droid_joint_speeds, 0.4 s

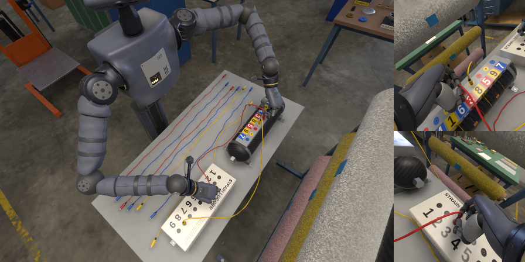R joints 28 49 -49 103 53 -46 23, 506 -178 92, -8 24 -97, 93 38 2, 0, tips 19 35 105, 19 54 107, 6 44 63, -10 42 56, -22 42 51. L joints 71 67 -89 107 79 -36 23, 518 239 194, -9 -25 -96, -93 38 -2, 0, tips 18 -37 105, 19 -54 108, 6 -44 70, -10 -40 62, -21 -40 56. Torso joints 819. Base. Camera 661 -359 978, -38 37 -85, 78 63 -8

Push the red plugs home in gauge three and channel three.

[0.00, 0.00, 0.00, 0.00, 0.01, 0.00, 0.00, 1.00, 0.000, 0.000, 0.000, 0.000, 0.000, 0.000, 0.000, 0.000, 0.000, 0.000, 0.000, 0.000, 0.000, 0.000, 0.000, -0.05, -0.03, -0.01, -0.04, -0.05, 0.05, 0.01, 1.00, 0.000, 0.000, 0.000, 0.000, 0.000, 0.000, 0.000, 0.000, -0.008, 0.000, -0.001, -0.007, -0.001, -0.001, -0.006, -0.001, 0.000, 0.000, 0.000]
